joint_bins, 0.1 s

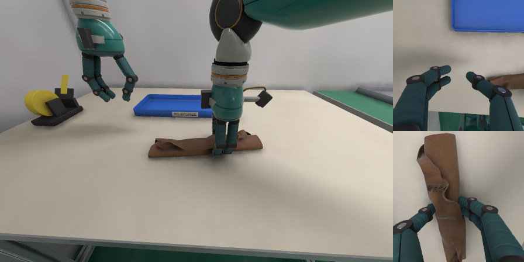R joints 96 17 -84 81 83 -78 -125, 423 91 18, 1 0 -100, -87 -49 0, 41, tips 0 -50 145, 12 7 147, -12 9 148. L joints 103 94 -101 118 -85 71 -25, 395 365 112, -2 5 -100, 37 -93 -5, 28, tips 0 23 145, 12 -22 146, -12 -22 147. Torso joints 460. Base. Head 26 34. Camera 186 38 224, 74 36 -56, 43 -90 0

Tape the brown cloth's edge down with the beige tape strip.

128 126 129 122 132 125 124 52 128 128 128 128 128 128 128 128 128 128 125 128 114 129 142 121 56 128 128 128 128 128 128 128 128 128 128 128 128 128 128 128
